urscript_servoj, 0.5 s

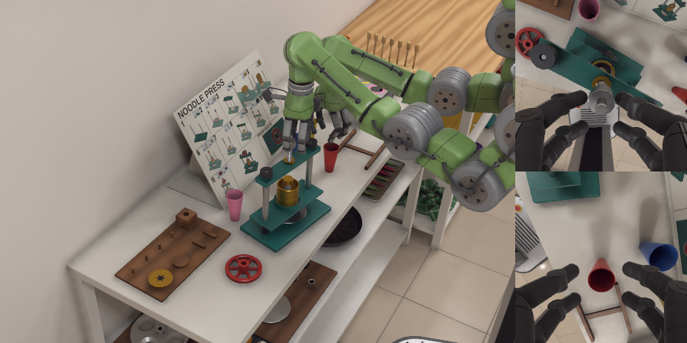R joints 15 -20 85 39 46 -129 67, 482 -307 150, 0 0 -100, 82 -58 0, 45, tips 18 -31 146, 18 31 147, -18 31 147, -18 -31 147. L joints -32 22 66 22 124 142 -117, 535 -83 262, 1 0 -100, -6 -100 0, 29, tips 18 22 146, 18 -23 147, -18 -22 146, -18 22 146. Torso joints 782. Base. Camera 369 1242 1216, 15 -77 -62, -98 -20 1
servoj([0.2646, -0.3565, 1.4771, 0.6760, 0.8102, -2.2520, 1.1624]) # right
rq_move(163) # right
set_thumb([0.018, -0.031, 0.146]) # right
set_index([0.018, 0.031, 0.147]) # right
set_middle([-0.018, 0.031, 0.147]) # right
set_ring([-0.018, -0.031, 0.147]) # right
servoj([-0.5540, 0.3798, 1.1557, 0.3924, 2.1667, 2.4824, -2.0488]) # left
rq_move(196) # left
set_thumb([0.018, 0.022, 0.146]) # left
set_index([0.018, -0.023, 0.147]) # left
set_middle([-0.018, -0.022, 0.146]) # left
set_ring([-0.018, 0.022, 0.146]) # left
set_torso([0.782])
set_base([0.000, 0.000, 0.0000])

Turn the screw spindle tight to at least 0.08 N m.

rq_move(164) # right
servoj([-0.5689, 0.5066, 0.8704, 0.6133, 2.0511, 2.6295, -1.0357]) # left
rq_move(194) # left
set_thumb([0.018, 0.023, 0.146]) # left
set_index([0.018, -0.022, 0.147]) # left
set_middle([-0.018, -0.023, 0.146]) # left
set_base([0.000, 0.000, 0.0001])
